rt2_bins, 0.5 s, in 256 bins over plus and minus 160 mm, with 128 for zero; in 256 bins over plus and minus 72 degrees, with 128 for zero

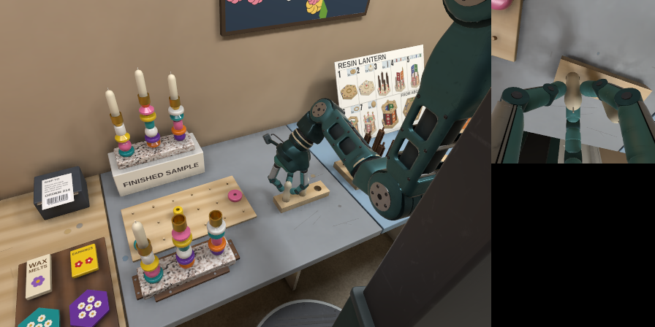R 317 133 79, 0 -1 -100, 19 -98 1, 20, tips 0 -18 152, 16 9 152, -16 9 152. Base. Camera -283 315 730, 73 -7 -68, -7 -100 3

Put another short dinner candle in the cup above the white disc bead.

0 128 128 140 128 128 128 254 128 139 122 115 120 120 141 120 120 128 128 128
